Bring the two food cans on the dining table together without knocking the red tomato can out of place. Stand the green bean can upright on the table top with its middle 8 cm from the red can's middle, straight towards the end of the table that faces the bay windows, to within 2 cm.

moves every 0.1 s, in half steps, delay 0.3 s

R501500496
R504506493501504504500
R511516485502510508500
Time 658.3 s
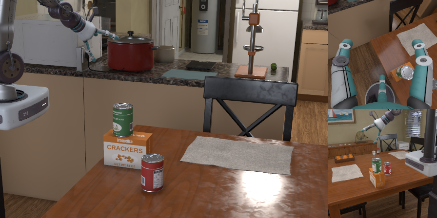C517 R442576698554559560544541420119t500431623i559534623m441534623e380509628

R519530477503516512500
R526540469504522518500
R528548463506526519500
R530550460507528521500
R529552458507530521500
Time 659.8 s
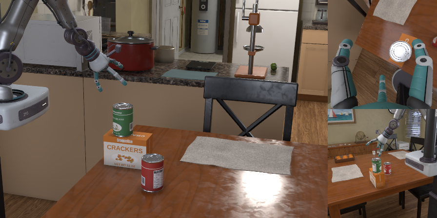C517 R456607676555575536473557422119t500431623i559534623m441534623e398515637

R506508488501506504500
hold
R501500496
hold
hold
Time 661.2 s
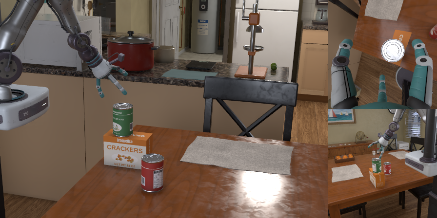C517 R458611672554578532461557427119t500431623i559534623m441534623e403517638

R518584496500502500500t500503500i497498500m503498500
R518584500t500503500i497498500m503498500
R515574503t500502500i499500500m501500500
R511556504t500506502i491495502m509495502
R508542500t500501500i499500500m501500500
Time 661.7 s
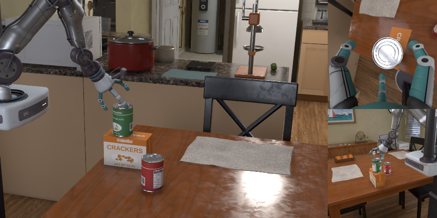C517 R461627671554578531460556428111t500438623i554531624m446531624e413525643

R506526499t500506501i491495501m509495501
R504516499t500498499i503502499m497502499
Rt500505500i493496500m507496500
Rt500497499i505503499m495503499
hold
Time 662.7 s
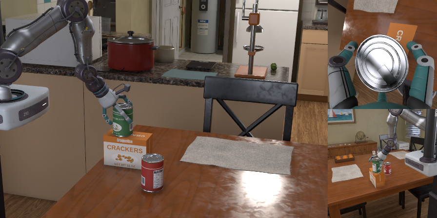C517 R463639672554578531460556428105t500441623i551530624m449530624e423538649

Rt500501500i496497500m504497500
Ri495497500m505497500
Rt500501500i499500500m504497500
Rt500502500m504497500
Rt500503500m505497500
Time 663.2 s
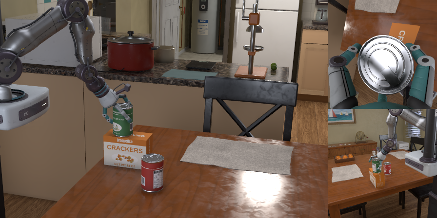C517 R464639674554578532461557428091t500449623i546527623m455526623e423538650

Rt500503500
Rt500503500m500500501
Rt500503500m499500500
Rt500498500i499499500m501499500
Rt500502501i492495501m508495500
Rt500510500i483490500m517490498
Rt500518498i474485497m525485495
Rt500516497i472484496m526485494
Rt500512498i471484496
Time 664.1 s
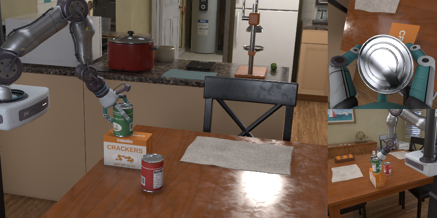C517 R464639674554578532461557428085t500452623i546527623m459523623e423538650

Rt500506500i473485497m526486494
Ri472485496m526486493
Ri472486497m526487494
Ri472486497m526487494
Ri472486497m526488494
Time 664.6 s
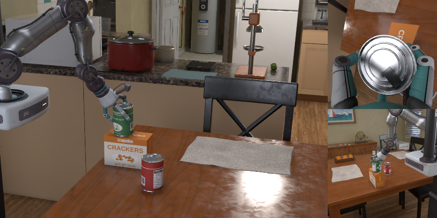C517 R464639674554578531461557428074t500464622i545526623m462522623e423538650

Ri471487497m526489494
Ri471487497m527489494
Ri471487497m527490494
R499494496i471488497m527490494
R499480496i471488497m528491494
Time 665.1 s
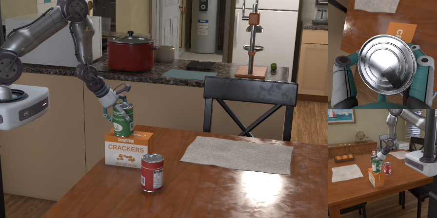C517 R464639674554578531461557428074t500463623i545526623m463522623e423538650

R500462490500502500500i470488496m528491493
R502444475500504500500i470489496m528491493
R504444448500512500500i470489496m529492493
R507464414500522500500i470489496m529492493
R511488389499528502500i470490496m529492493
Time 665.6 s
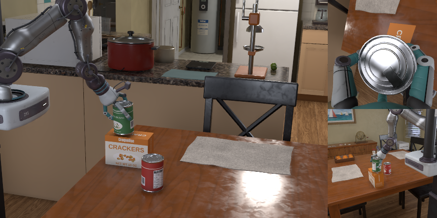C517 R464636673554578531460556428074t500464623i545526623m463522623e421535649

R513502380499532502500t500504499i470490496m529493493
R515510377499532502500i469490496m530493493
R513520378499534502500i469490496m530493493
R511532380499534502500t500503500i469490496m530493493
R510546385499532502500i469491496m530493492
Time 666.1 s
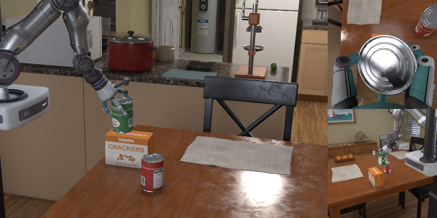C517 R465629653558579520446556437074t500464623i545526623m463522623e420528637

R511558391499530502500t500502500i469491496m531494492
R509568397499528502500i469491496m531494492
R507572406499526502500i469491496m530494493
R505570417499522502500i469491496m530495493
R504560429500518500500t500502500i469492496m530495493
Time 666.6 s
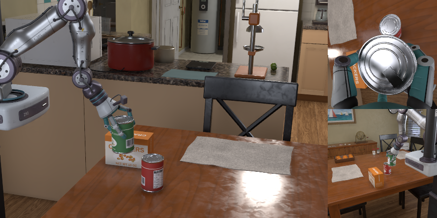C517 R468639626559580503430554454074t500463622i545526623m463521623e430536623

R501546442500514500500i469492496m530495493
R498532457500510500500i469492496m530495493
R498516474500506500500i468492496m530495493
R496506484i468493496m530495493
Ri468493496m530495493
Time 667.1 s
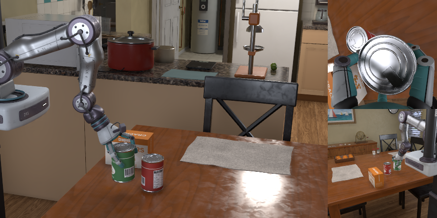C517 R470656607558581493421553467075t500463623i545526623m463521623e439552611

Ri468493496m530495493
R497496497500500500500t500502500i468493496m529495493
Ri468494496m529495493
R505498497i468494496m529494493
R525502492i468494496m529494493
R547508489500500502500i468494496m530494493
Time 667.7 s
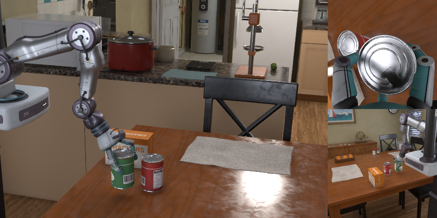C517 R470659604557581491420552470075t500463623i545526623m463521623e440555609

R564514485t501502500i468494496m530494493
R569520486500500502500i468494496m530494493
R556526487500500502500t501502500i468494496m529494493
R539530491t501502500i468494496m529494493
R521530493t501502500i468494496m529494493
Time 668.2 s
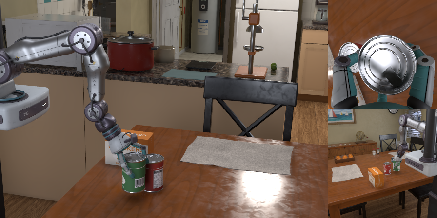C517 R481662602556582491420552470075t500463623i545526623m463521623e441557609

R509526494t501502500i468494496m530494493
R501516496t501502500i468494496m529494493
R497508497t501502500i468494496m529494493
Rt501502500i468494496m528495494
Rt501502500i468494496m528495494
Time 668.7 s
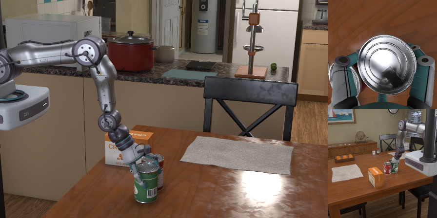C517 R490670601556583491419551470075t500462623i545526623m463521623e443566608

Rt501502500i468494496m528495494
Rt501502500i468494496m528495494
R498504499t500501500i482495500m515495498
Rt500501500i498500500m502500500
R496502501t500498500i502501500m499501500
Rt500496500i503502500m497502500
Rt500486500i507504500m493504500
Rt500471499i514508500m480511499
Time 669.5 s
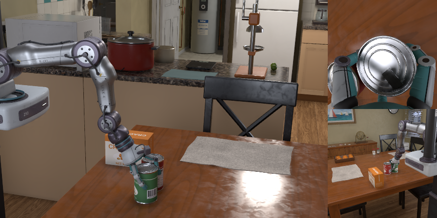C517 R490670600556582490419551470076t500462623i546526622m462522623e443567608

R498496500t500473499i515509499m480511500
R498490499t500486500i512507499m486508500
R496480499t500495500m495503500
R489464498t500498500
R481448498t500499500i498499501
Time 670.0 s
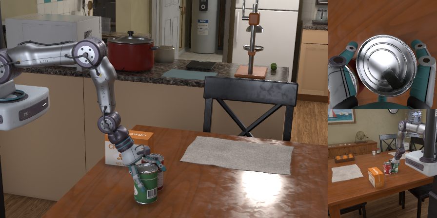C517 R489670600556583491419551470118t500436623i561535622m445532623e443567608

R471432501500500498500i495497502
R458424504499500496500i494497502
R442422505499500494500
R432426508500500492500
R432432510500500492500
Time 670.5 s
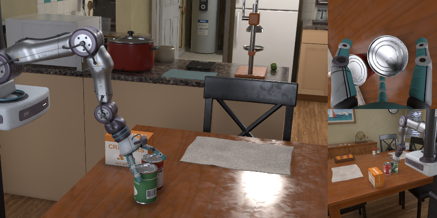C517 R486660601556582491420551470119t500431623i564537622m440535623e441557608

R441444510500500492500
R454458507499500494500
R470472503499500496500
R485486499
hold
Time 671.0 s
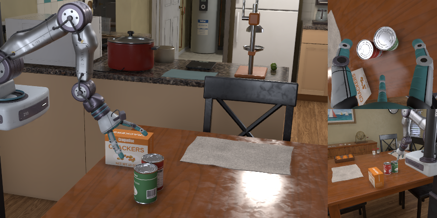C517 R471642604562578490423557470119t500431623i560534623m440535623e432540610

hold
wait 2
R498500499
R496500499
hold
R498500499
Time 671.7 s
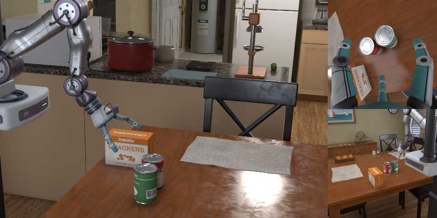C517 R467638604563577490424558469119t500431623i560534623m440535623e430537610

hold
hold
hold
hold
hold
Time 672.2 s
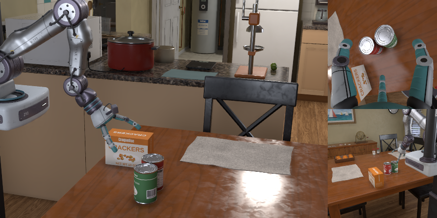C517 R467638604563577490424558469119t500431623i560534623m440535623e430537610

hold
hold
hold
hold
hold
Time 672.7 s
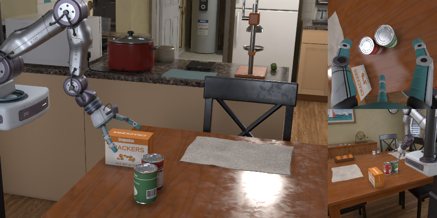C517 R467638604563577490424558469119t500431623i560534623m440535623e430537610

done
